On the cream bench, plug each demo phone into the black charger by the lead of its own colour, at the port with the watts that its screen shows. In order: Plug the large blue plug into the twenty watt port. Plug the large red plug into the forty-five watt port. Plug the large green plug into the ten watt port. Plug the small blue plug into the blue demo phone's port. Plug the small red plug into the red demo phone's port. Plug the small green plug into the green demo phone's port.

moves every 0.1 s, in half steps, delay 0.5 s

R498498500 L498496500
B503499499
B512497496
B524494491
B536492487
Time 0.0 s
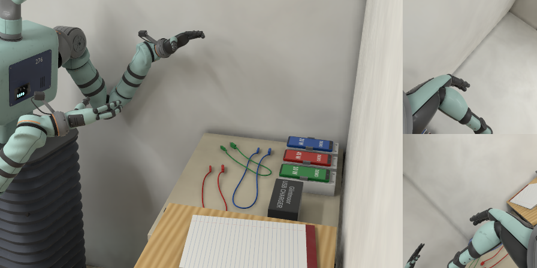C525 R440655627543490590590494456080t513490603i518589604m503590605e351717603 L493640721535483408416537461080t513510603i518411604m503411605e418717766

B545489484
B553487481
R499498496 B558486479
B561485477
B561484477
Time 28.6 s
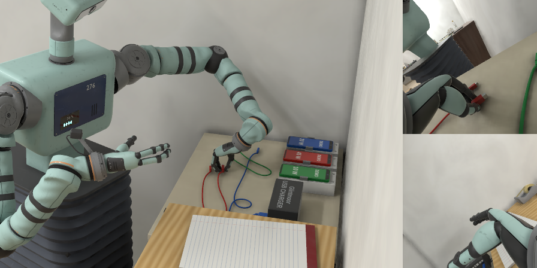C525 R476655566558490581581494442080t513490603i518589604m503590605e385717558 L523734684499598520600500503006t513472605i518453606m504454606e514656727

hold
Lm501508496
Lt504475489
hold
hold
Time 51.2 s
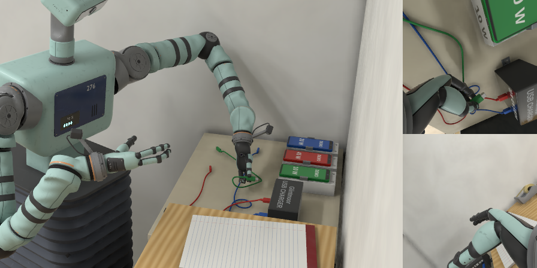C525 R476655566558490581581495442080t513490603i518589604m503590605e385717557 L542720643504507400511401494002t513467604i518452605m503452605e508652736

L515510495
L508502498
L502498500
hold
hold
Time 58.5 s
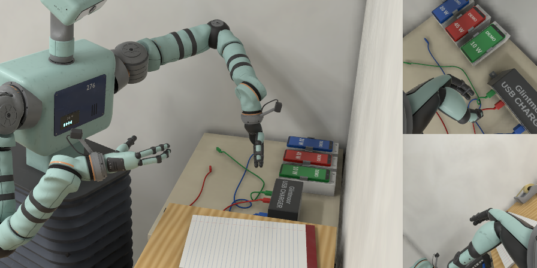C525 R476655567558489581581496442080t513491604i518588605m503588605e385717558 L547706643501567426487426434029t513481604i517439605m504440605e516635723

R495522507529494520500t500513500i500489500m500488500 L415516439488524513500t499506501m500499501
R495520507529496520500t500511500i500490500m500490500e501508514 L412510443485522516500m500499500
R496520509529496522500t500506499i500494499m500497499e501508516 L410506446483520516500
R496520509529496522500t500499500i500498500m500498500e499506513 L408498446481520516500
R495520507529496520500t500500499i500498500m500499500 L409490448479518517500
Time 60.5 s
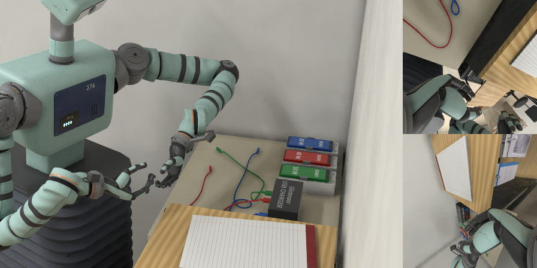C525 R473679574573460555545589504022t513522604i518557605m503557606e377722571 L482693598461487409518402507022t513478604i517444606m504443605e521664711

R492516508520502518500 L513498514495488507500
R493510506515502513500
R495506503508500508500 L500498502
R496502501503500505500 L498498500
hold
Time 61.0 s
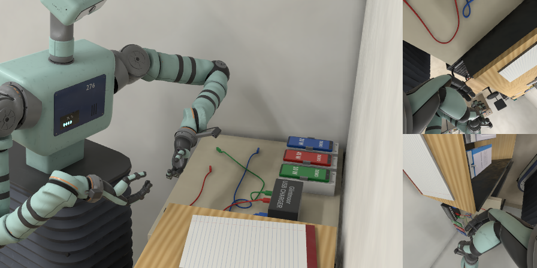C525 R472686576583465543524593528022t513522604i518557605m503557606e375723574 L491689605486471405529407524022t513478604i517444606m504443605e514669723

hold
hold
hold
R498496500
R496494501
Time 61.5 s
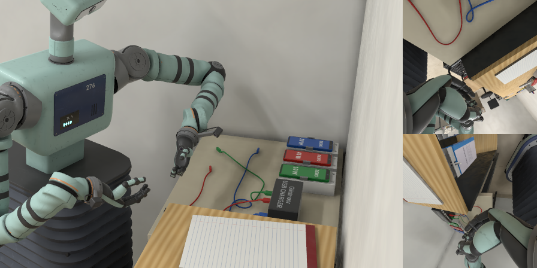C525 R471689577587469539516592537022t513522604i518557605m503557606e374723574 L492689606490469405530408527022t513478604i517444606m504443605e513669725

hold
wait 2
Le492518502
Le477550507
Le461578508
Le447594503
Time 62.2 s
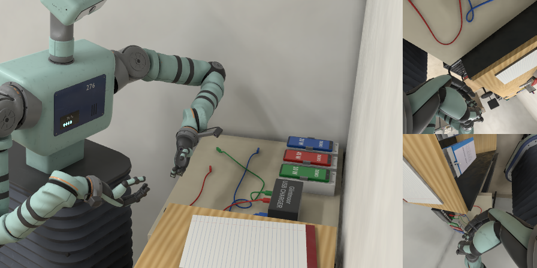C525 R471688577587469539516592537022t513522604i518557605m503557606e374723574 L492689606490469405530408527022t513478604i517444606m504443605e513670725

Le437602493
Le429604483
Le422600470
L498496498e415594459
Le413586447
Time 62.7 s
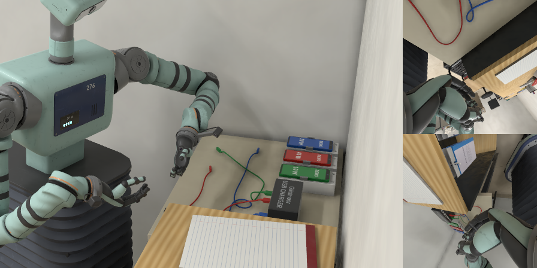C525 R471688577587469539516592537022t513522604i518557605m503557606e374723574 L492689606490470405530408526022t513478604i517444606m504443605e505684726

L498498498500498500500e413578437
L498498498e414568426
Le417554420
Le445530442
hold
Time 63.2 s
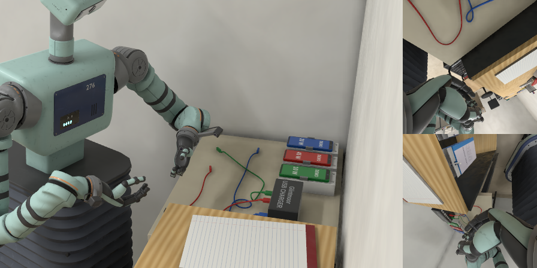C525 R471688577587469539516592537022t513522604i518557605m503557606e374723574 L492689606490469405530408526022t513478604i517444606m504443605e483710717

hold
hold
hold
B500500501
B500500505
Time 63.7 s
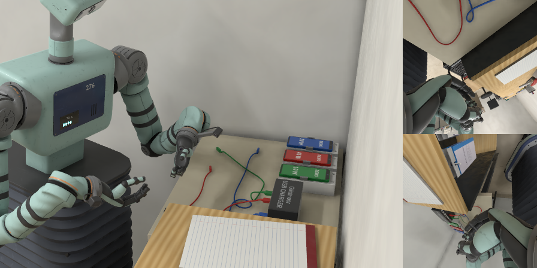C525 R470688577587469539516592537022t513522604i518557605m503557606e374723574 L492689606491469405530408527022t513478604i517444606m504443605e467722702

B499500511
B497500518
B497500525
B496500532
B495500538
B495500544
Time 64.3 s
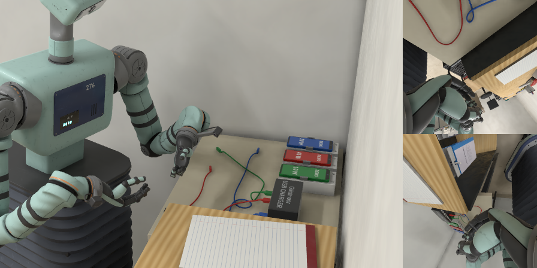C525 R471688577586469540515592537022t513522604i518557605m503557606e376723574 L492689607492469405530408527022t513478604i517444606m504443605e466722703

B494500550
B493499555
B493499560
B492500564
B491500568
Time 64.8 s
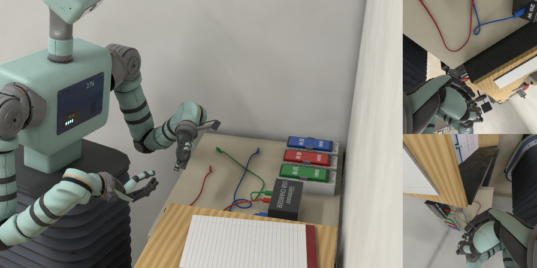C525 R477688587581469550511592538022t513522604i518557605m503557606e383723572 L495689619503469405526408530022t513478604i517444606m504443605e456722712

B491499572
B491499576
B491500578
B490500580
B490499582
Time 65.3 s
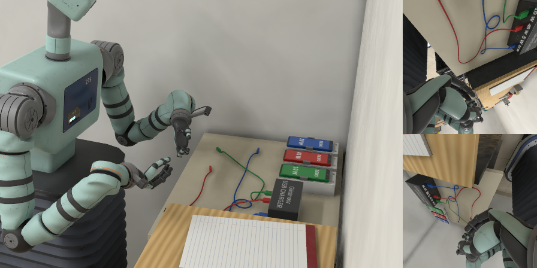C525 R486688608568469567502592540022t513522604i518557605m503557606e398723572 L496689642524469408519408535022t513478604i517444606m504443605e436722725

B490499583
B490499583
B490499583
B490499582
B490500581
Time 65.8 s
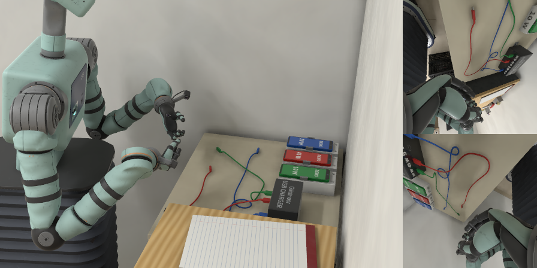C525 R489688636545469584490592539022t513522604i518557605m503557606e416723576 L489689673550469419508408539022t513478604i517444606m504443605e407722734

B490500579
B490499577
B491499574
B492500570
B492500566
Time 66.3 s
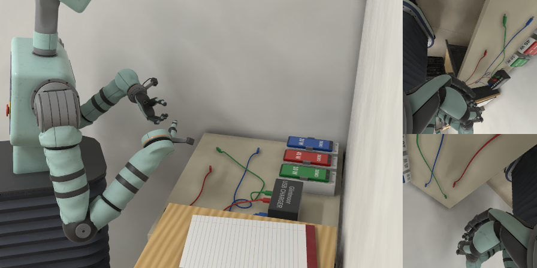C525 R484688667516469594479592534022t513522604i518557605m503557606e433723587 L472689701573469439495408540022t513478604i517444606m504443605e375722733

B492499562
B493499557
B494500552
B494500547
B495500541
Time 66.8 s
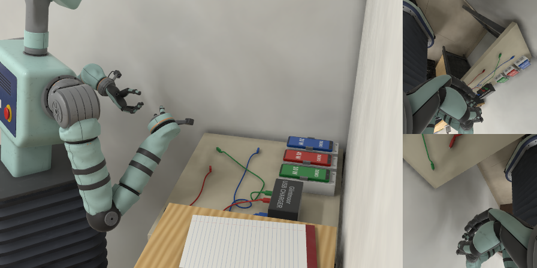C525 R470688691489469595470592526022t513522604i518557605m503557606e445723600 L449689720587469462484408537022t513478604i517444606m504443605e348722725

B496500534
B497500528
B497500522
B498500515
B499500508
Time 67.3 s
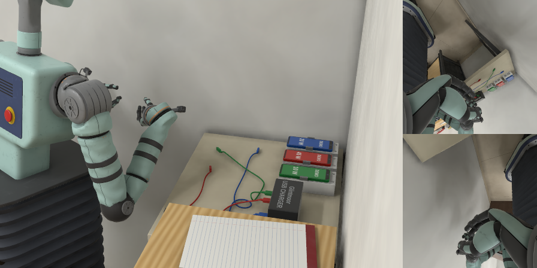C525 R456688707469469590465592519022t513522604i518557605m503557606e450723611 L429689731593469482476408532022t513478604i517444606m504443605e331722714

hold
hold
R508494498497498497500
R516490499496496493500
R531486499493494487500
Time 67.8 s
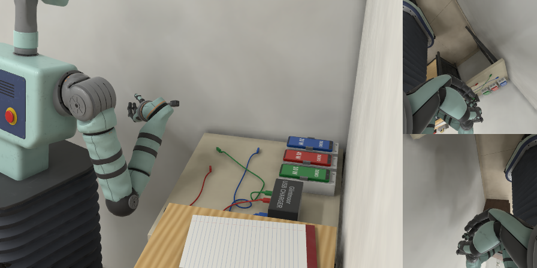C525 R451688711462469587464592516022t513522604i518557605m503557606e452723615 L422689733595469489474408530022t513478604i517444606m504443605e325722710

R543480501489492480500
R555476500486490474500
R564472501484490473500
R568470502481488471500
R566468502483488469500e594426518
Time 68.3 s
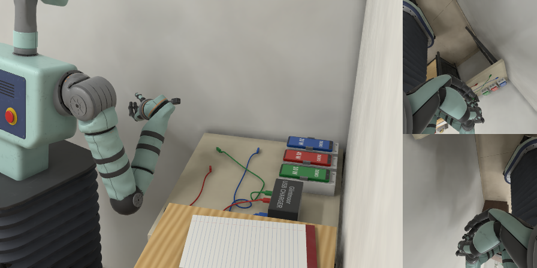C525 R453688711459473587467593513022t513522604i518557605m503557606e459721617 L422689733595469489474408530022t513478604i517444606m504443605e325722710

R566468502483488469500e581422515
R566470502483488471500e574416513
R564470502483488471500e565412508
R564470502483488469500e557410510
R564468502483488469500
